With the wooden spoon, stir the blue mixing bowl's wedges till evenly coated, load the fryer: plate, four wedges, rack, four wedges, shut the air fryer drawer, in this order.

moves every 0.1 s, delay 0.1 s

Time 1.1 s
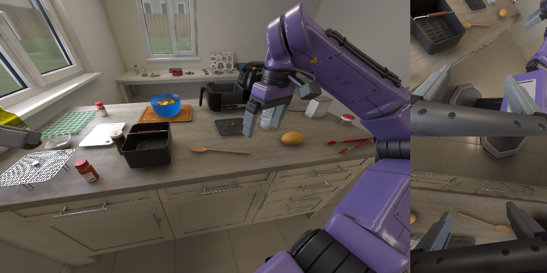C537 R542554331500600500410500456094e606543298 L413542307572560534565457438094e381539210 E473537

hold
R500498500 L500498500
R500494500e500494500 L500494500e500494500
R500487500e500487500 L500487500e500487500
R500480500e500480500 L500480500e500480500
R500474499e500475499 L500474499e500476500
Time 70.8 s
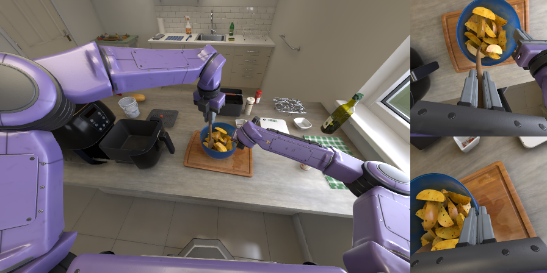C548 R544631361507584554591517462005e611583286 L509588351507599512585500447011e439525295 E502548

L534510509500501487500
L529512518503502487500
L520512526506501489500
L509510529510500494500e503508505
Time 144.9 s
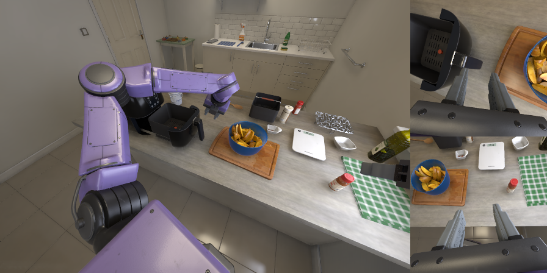C546 R601569290519577561596500470050e622561186 L513598383481585550589536473038e446536335 E538546

L539490489515505504500
L527493492510504503500
L514496496505502501500
L504499499
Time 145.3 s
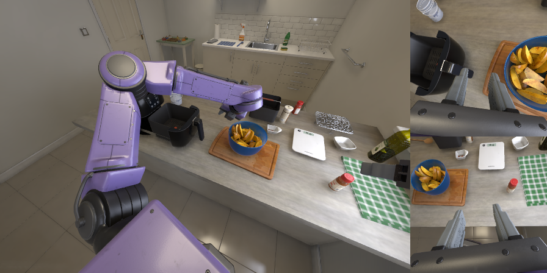C546 R601569290519577561596500470050e622561186 L526595379481574564586545474038e456532334 E538546

hold
hold
hold
L504504499499494498496
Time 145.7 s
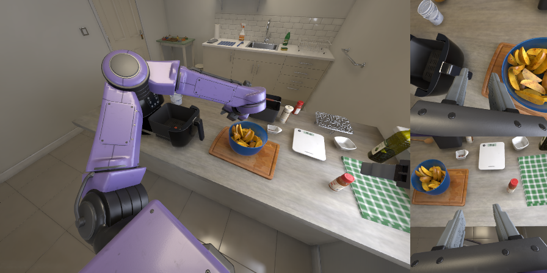C546 R601569290519577561596500471050e622561186 L527595379481574565586544474038e457532333 E538546

L508509499499487496500
L512514500498482494500
L513515500498480494500
L514515500498480494500
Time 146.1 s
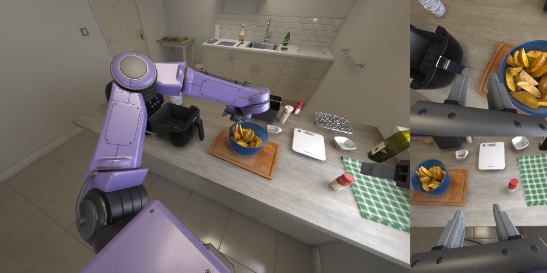C546 R601569290519577561596500470050e622561186 L530599379474577559592539490034e464535334 E538546

L514515499498480494500
L514515498498480493500
L513515498498480493500
L513515499498480493500
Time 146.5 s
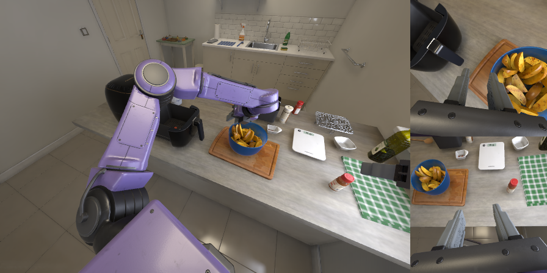C546 R601569290519577561596500470050e622561186 L535604378467580549594531513034e474539335 E538546

L514515499497480493500
L515515499497480493500
L514515498498480494500
L514515498498480494500
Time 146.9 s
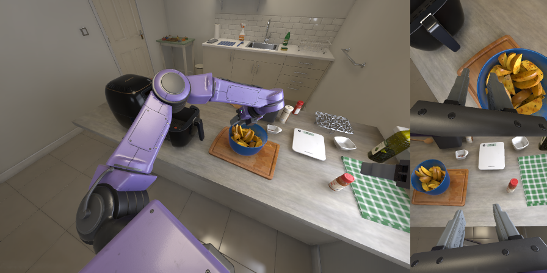C546 R601569290519577561596500470050e622561186 L540609378463584539591525532034e482545335 E538546

L515515498498480494500
L515515499498480493500
L515515499498480493500
L515515499498480493500
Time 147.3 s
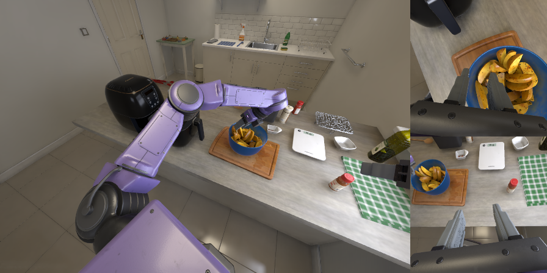C546 R601569290519577561596500470050e622561186 L545614377461588527582520554034e490552334 E538546

L515515498498480493500
L515515498498480493500
L515514499498480494500
L515514499498481494500
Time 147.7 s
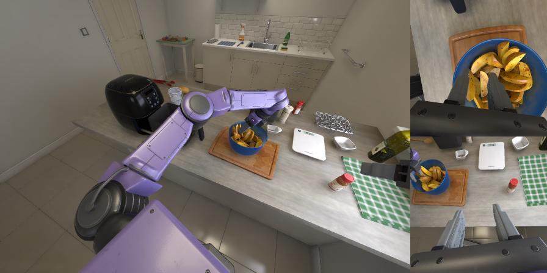C546 R601569290519577561596500471050e622561186 L551619377463592515567516572034e497560332 E538546

L513512499498484495500
L509508499499490496500
L504504499499495498500
hold
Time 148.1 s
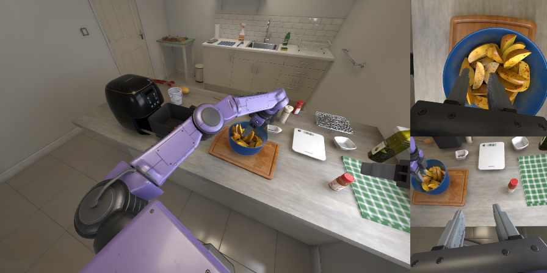C546 R601569290519577561596500471050e622561186 L555623376466594506554514583034e502565329 E538546

hold
hold
L500513501
L498526501
